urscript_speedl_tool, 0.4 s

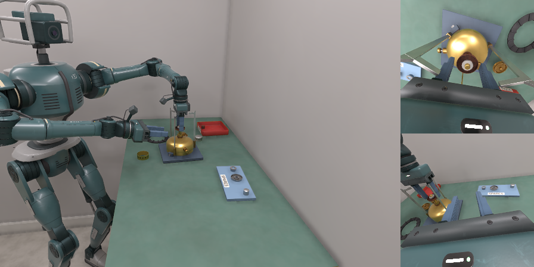R -133 388 938, 89 21 42, 42 0 -91, 40. L -81 446 1156, 0 100 0, -26 0 97, 58. Base. Camera 590, 1 38 92, 100 -4 0

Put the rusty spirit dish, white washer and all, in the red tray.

speedl(in_tool([0.000, 0.000, 0.000, 0.00, 0.00, 0.00]), a=5) # right
rq_move(163) # right
speedl(in_tool([-0.001, -0.001, 0.002, 0.00, 0.00, 0.00]), a=5) # left
rq_move(227) # left
set_base([0.000, 0.000, 0.000])
